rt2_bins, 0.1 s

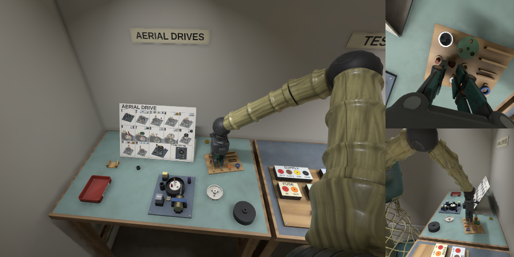R 659 -468 862, -1 0 -100, -33 -94 0, 22. Base. Head -28 39. Camera 127 -41 1634, 69 -36 -64, -46 -89 0

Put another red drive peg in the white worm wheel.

0 128 128 128 128 128 128 205 128 128 128 128 128
